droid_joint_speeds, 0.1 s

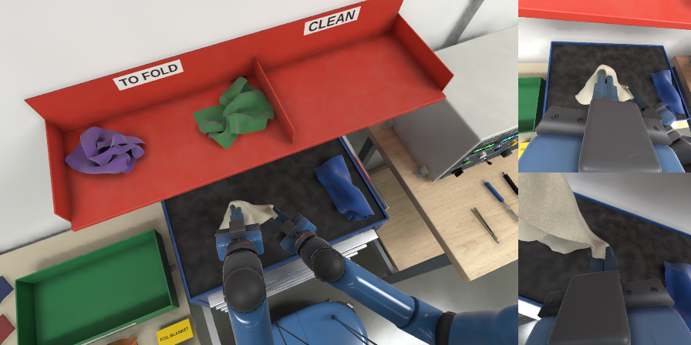R joints -40 -9 116 -30 -51 12, 495 23 136, 86 22 -46, 39 -87 31, 6. L joints -11 -6 146 1 -84 -1, 487 133 274, 81 -17 -56, -21 -98 0, 2. Torso joints 841. Base. Camera 238 157 991, 42 -14 -90, -37 -93 -2

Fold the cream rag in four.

[0.34, -0.17, 0.43, 0.49, -0.17, -0.98, 0.95, -0.22, 0.03, -0.04, -0.17, -0.05, 0.17, 0.97, 0.000, 0.000, 0.000, 0.00]
